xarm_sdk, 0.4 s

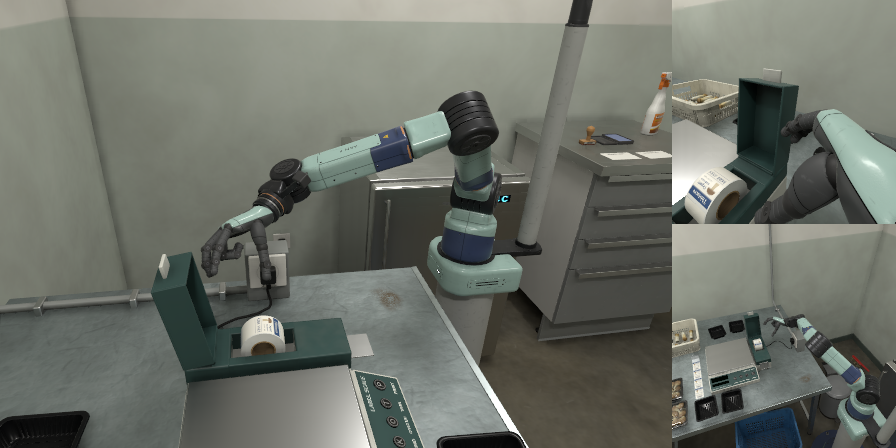R 654 350 998, 8 69 -72, 91 24 33, 90, tips 15 -6 125, 24 99 125, 6 99 125, -10 40 66, -21 39 60. Camera 620 1098 1469, -17 -88 -45, -98 18 2
arm.set_servo_cartesian([654.4, 350.4, 998.1, 155.1, -37.9, 120.8])
arm.set_gripper_position(792)
arm.move_thumb(14.9, -5.6, 124.7)
arm.move_index(23.8, 98.9, 125.3)
arm.move_middle(6.3, 99.0, 125.0)
arm.move_ring(-9.7, 40.2, 65.9)
arm.move_little(-21.5, 39.2, 59.6)

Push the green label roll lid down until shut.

arm.set_servo_cartesian([742.8, 336.8, 1015.4, 145.8, -27.2, 137.2])
arm.move_thumb(15.0, -5.3, 124.8)
arm.move_index(23.7, 99.1, 125.3)
arm.move_middle(6.4, 99.1, 124.8)
arm.move_ring(-9.7, 40.2, 66.0)
arm.move_little(-21.3, 39.2, 59.7)
